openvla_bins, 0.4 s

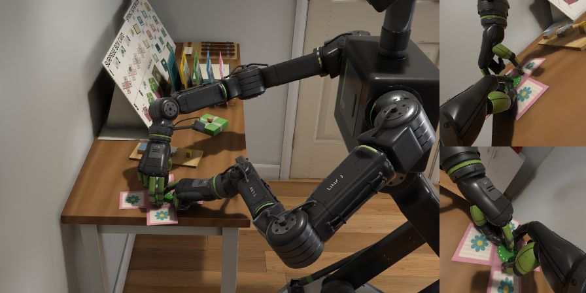R -157 124 1346, -2 87 50, -16 49 -86, 56, tips 15 11 125, 23 82 126, 6 82 125, -10 40 66, -21 39 60. L -104 167 1338, -39 73 55, 90 44 5, 0, tips 33 -78 95, 29 -111 121, 5 -40 64, -10 -38 58, -22 -37 55. Base. Camera 1626, 2 -85 -52

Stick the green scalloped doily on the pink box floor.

128 123 125 128 128 128 165 128 125 128 129 130 128 128 131 128 128 128 128 128 128 128 129 124 125 128 128 128 0 128 128 128 128 129 129 128 128 128 128 128 128 128 128 128 128 128 128
